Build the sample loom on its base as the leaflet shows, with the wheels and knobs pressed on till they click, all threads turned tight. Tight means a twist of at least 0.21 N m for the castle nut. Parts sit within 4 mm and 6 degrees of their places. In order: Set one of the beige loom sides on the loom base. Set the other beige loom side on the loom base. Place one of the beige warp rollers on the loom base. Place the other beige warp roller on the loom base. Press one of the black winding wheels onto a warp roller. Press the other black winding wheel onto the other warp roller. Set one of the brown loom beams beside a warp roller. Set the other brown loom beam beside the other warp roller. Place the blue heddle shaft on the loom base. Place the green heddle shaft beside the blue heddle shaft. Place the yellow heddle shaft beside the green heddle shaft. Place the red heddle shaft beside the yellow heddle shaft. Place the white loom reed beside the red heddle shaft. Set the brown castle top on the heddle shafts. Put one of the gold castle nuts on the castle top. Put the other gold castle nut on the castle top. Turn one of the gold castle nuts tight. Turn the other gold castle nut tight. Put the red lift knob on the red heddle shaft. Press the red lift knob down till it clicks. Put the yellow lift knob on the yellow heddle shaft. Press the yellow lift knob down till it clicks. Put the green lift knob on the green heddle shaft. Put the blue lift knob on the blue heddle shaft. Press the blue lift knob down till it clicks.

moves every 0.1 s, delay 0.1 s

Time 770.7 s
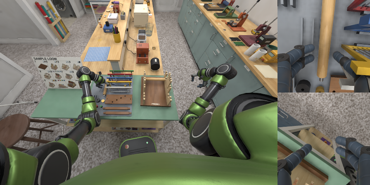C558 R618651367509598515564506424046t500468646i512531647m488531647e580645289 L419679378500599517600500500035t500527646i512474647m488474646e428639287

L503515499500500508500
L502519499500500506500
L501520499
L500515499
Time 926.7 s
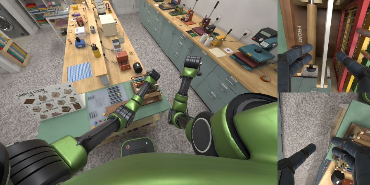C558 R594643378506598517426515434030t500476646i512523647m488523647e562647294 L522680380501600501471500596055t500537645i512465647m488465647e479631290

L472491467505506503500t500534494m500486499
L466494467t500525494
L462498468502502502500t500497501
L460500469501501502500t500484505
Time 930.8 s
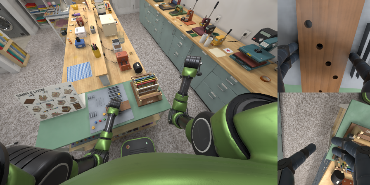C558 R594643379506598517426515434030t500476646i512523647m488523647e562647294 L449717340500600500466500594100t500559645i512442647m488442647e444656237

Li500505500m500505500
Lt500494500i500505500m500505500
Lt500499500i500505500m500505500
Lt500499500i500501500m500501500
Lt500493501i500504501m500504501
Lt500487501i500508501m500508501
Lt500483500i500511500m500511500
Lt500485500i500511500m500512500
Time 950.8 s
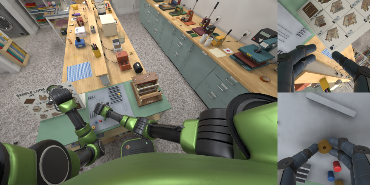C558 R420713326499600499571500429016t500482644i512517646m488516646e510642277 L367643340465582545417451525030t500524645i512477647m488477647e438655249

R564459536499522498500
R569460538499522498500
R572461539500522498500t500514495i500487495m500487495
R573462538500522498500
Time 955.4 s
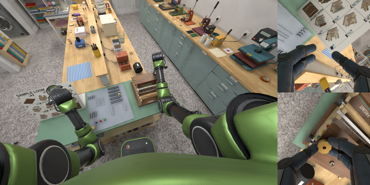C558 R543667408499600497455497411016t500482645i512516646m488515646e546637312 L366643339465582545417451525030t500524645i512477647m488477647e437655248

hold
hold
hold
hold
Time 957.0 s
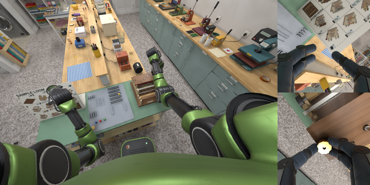C558 R543669407498600501401498513016t500482645i512516645m488515646e542625324 L366643339465582545417451525030t500524645i512477647m488477647e437655248

hold
hold
L505509491499496497500
L511521483497492493500
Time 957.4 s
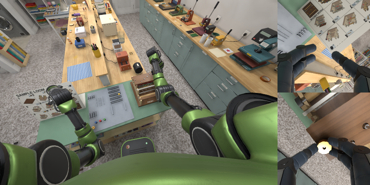C558 R543669407498600500401498515016t500482645i512516645m488515646e542624325 L366643339465582545417451525030t500524645i512477647m488477647e437655248

L518536471495487488500
L524548462494483484500
L528556456493479482500
L530560452492476481500
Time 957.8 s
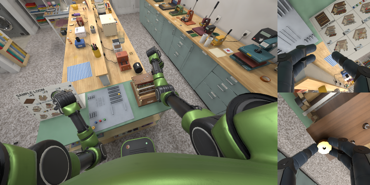C558 R543669407498600500401498515016t500482645i512516645m488515646e542624325 L370652332469587539410460518030t500524645i512477647m488477647e441656244

L531562451490475481500
L532563450490474482500
L533563450489473483500
L533564450489473484500
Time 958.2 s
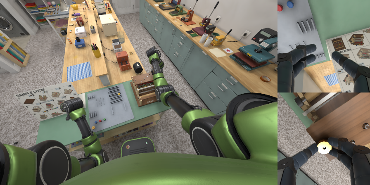C558 R543669407498600500401498515016t500482645i512516645m488515646e542624325 L381674316481596522402482493030t500524645i512477647m488477647e446656235

Rt500514495i500487495m500487494 L533564450489472484500
L533564452489472485500
L531562455490473487500
L527558461491475490500
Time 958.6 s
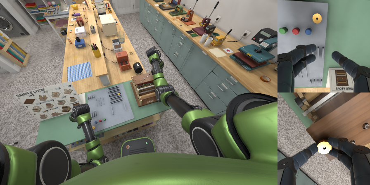C558 R543669407498600500401498515016t500482645i512516645m488515645e542624325 L391694301493599508406496466030t500524645i512477647m488477647e449655227

L520551471494480493500
L513542481497486496500
L507528489498492498500
L503515494499496499500
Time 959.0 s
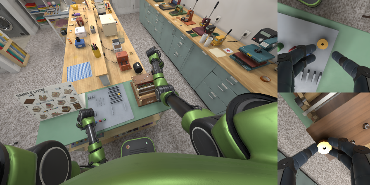C558 R543669408498600500401498515016t500482645i512516645m488515645e542624325 L397708293499600501414499449030t500524645i512477647m488477647e451655224

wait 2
L501500499
hold
L501501499
L501506499
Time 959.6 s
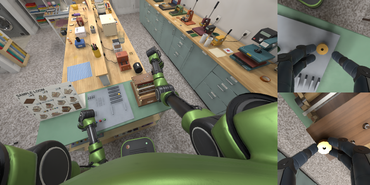C558 R543669407498600500401498515016t500482645i512516645m488515645e542624325 L398712292500600500416500446030t500524645i512477647m488477647e451655224

L502513499501500500500
L502517499
L502518499
L501513499
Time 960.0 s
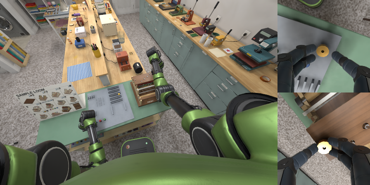C558 R543669407498600500401498515016t500482645i512516645m488515645e542624325 L398714292500600500416500445030t500524645i512477647m488477647e451655223

L501508499
hold
Lt500497501i500505500m500506500
Lt500496501i500506500
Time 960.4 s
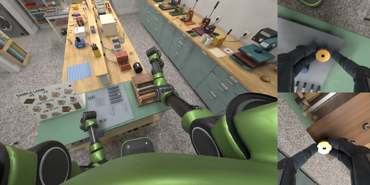C558 R543669407498600500401498515016t500482645i512516645m488515645e542624325 L398718292500600501416500446030t500524645i512477647m488477647e451655223

Lt500496500m500507499
Lt500494500i500506500m500508499
Lt500494500i500506500m500507499
Lt500499500i500506500m500501500
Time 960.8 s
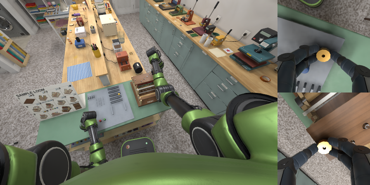C558 R543669408498600500401498515016t500482645i512516645m488515645e541624325 L398718292500600501416500446021t500521646i512483647m488481647e451655223

Lt500496498i500503498m500504498
Lt500489496i500507497m500509497
Lt500483493i500511495m500514495
Lt500481492i500512495m500515494
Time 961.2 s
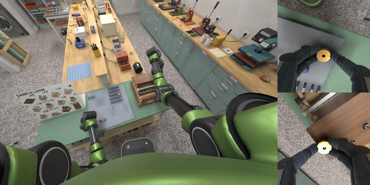C558 R543669408498600500401498515016t500482645i512516645m488515645e541624325 L398718292500600501416500446019t500520646i512486647m488482647e451655223

Li500513495
Lt500484493
hold
Lt500484494
hold
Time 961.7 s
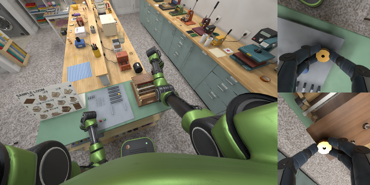C558 R543669408498600500401498515016t500482645i512516645m488515645e542624325 L398718292500600501416500446017t500518645i512486646m488482647e451655223

hold
hold
hold
L499500499
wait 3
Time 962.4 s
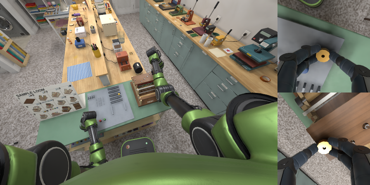C558 R543669408498600500401498515016t500482645i512516645m488515645e541624325 L398718292500600501416500446017t500518645i512486646m488482647e451655223

L503488503499503500500
L508476508498508500500
L519465523498516500500
L530460537498523499500
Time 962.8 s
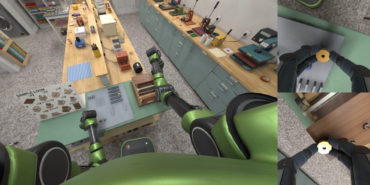C558 R543669408498600500401498515016t500482645i512516645m488515645e542624325 L399716293500600500415500448017t500518645i512486646m488482647e451655224

L541461550499528499500
L548463557500530498500
L552465560500530498500
L554466561501530498500
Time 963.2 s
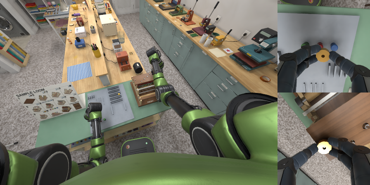C558 R543669407498600500401498515016t500482645i512516645m488515645e542624325 L411703308500600498403500475017t500518645i512486646m488482647e447656228

L556467561501529498500
L557468561501529498500
L557469561501529499500
L558469560501528499500
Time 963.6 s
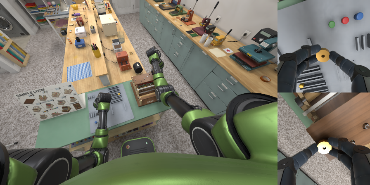C558 R543669407498600500401498515016t500482645i512516645m488515645e542624325 L427693327501600498400501506017t500518645i512486646m488482647e445656240

L558469559501528499500
L559468559502528499500
L559467559502528499500
L559467558502529499500
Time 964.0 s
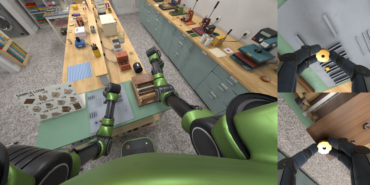C558 R543669407498600500401498515016t500482645i512516645m488515645e542624325 L445684345501600499406501535017t500518645i512486646m488482647e447654256

L559467557501529499500
L559467556501529500500
L560467556502529500500
L560466555502529499500
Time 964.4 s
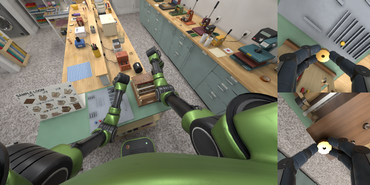C558 R543669407498600500401498515016t500482645i512516645m488515645e541624325 L460676361501600499419501558017t500518645i512486646m488482647e454648272

Rt500513496i500486494m500487495 L560466555502530499500
L559466554502531499500
L555469550502532499500
L548473544502530499500
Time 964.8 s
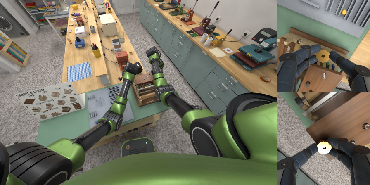C559 R543669407498600500401498515016t500482645i512516645m488515645e541624325 L481665380501600500444501583017t500518645i512486646m488482647e462639287

L535486531501524500500
L521498519501517500500
L510505508
hold
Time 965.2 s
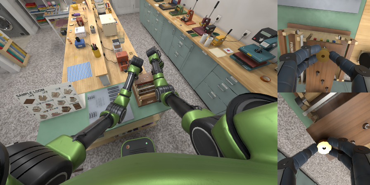C559 R543669407498600500401498515016t500482645i512516645m488515645e541624324 L491661390500600500467500594017t500518645i512486646m488482647e467631295

hold
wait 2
L499499499
hold
hold
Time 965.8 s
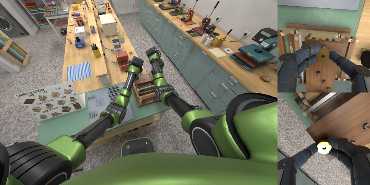C559 R543669407498600500401498515016t500482645i512515645m488515645e541624324 L492662391501600501469500595017t500518645i512486646m488482647e468631296

hold
L498498498
hold
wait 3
L500506499497500500500
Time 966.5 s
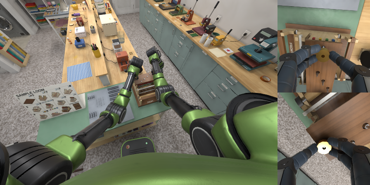C559 R543669407498600500401498515016t500482645i512515645m488515645e541624324 L492662391501600501469500595017t500518645i512486646m488482647e467631296

L501513500496500500500
L501516500496500500500
L501514499t500485495i500514494m500516494
L500509498
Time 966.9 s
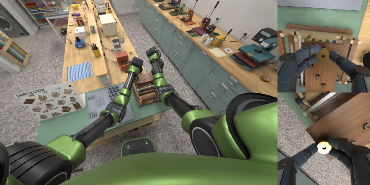C559 R543669407498600500401498515016t500482645i512515645m488515645e541624324 L492665391501600497469503595017t500518645i512486646m488482647e468630297

hold
hold
hold
hold
L500502499
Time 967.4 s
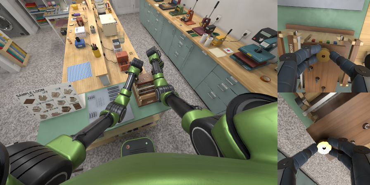C559 R543669407498600500401498515016t500482645i512515645m488515645e541624324 L492667391501600496469504595017t500519645i512487646m488483647e468630296

L500504499
L500505499
hold
hold
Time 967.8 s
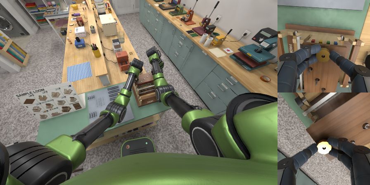C558 R543669407498600500401498515016t500482645i512515645m488515645e541624325 L492668391501600496469504595017t500518645i512486646m488483647e468630296

L499500499
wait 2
L499500499500512500500
L499500499500523500500
L499500499500533500500
L500500500500536500500
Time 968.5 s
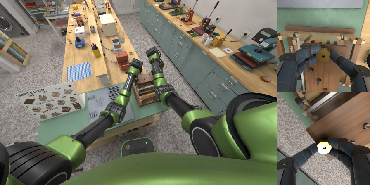C558 R543669407498600500401498515016t500482645i512515645m488515645e541624325 L492668391500600496477504597017t500518645i512487646m488483647e467631296

L500500500501528500500
hold
hold
L499500499
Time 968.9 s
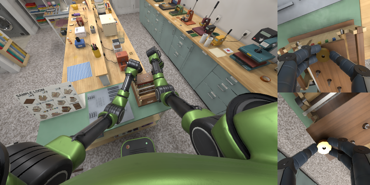C558 R543669407498600500401498515016t500482645i512515645m488515645e541624325 L492669391499600497508503600017t500518645i512486646m488483647e465632295

L499500499500501500500
Lt500484494i500512495
Rt500511497i500490497m500491497
Rt500504499i500497499m500497499
Rt500499500i500501500m500501500
Rt500498500i500502500m500502500
Rt500496500i500502500m500502500
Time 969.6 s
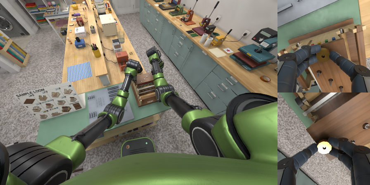C558 R543669407498600500401498515020t500481645i512518646m488517646e541624325 L492669391499600497510503599017t500518645i512486646m488483647e464632295

Rt500496500i500503500m500503500
Rt500496500i500505500m500506500
Rt500497500i500505500m500507500
Ri500504501m500506501
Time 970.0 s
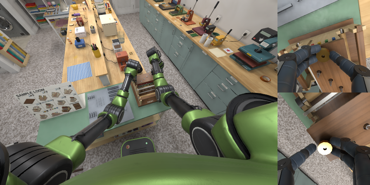C558 R543669407498600500401498515028t500476645i512521646m488521646e541624325 L492668391499600497510503599017t500518645i512486646m488483647e464632295

R499499499m500502501
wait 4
R498499499
hold
hold
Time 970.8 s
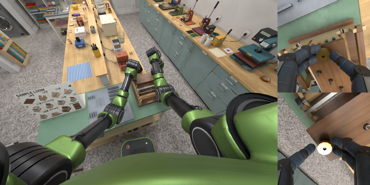C558 R543669407498600500401498515033t500475645i512525647m488525647e541624325 L492669391499600497510503599017t500518645i512486646m488483647e464632295

hold
hold
R500490499503501502500
R500482501507504503500
R502481506516510508500
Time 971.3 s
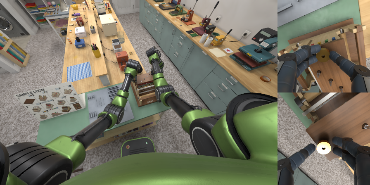C558 R543669407497600501401497516033t500475645i512525647m488525647e541624325 L492669391499600497510503599017t500518645i512486646m488483647e464632295

R503486512524517512500
R505493516529524517500
R505496518531530520500
R504496516528534522500
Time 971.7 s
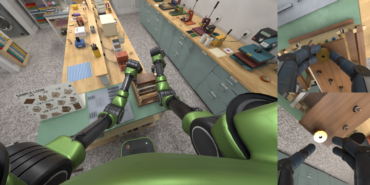C558 R544664412487596526407479530033t500475645i512525647m488525647e544629320 L492669391499600497510503599017t500518645i512486646m488483647e464632295

R503495515525538524500
R501493512521540525500
R500491509518542525500
R500489507514543525500
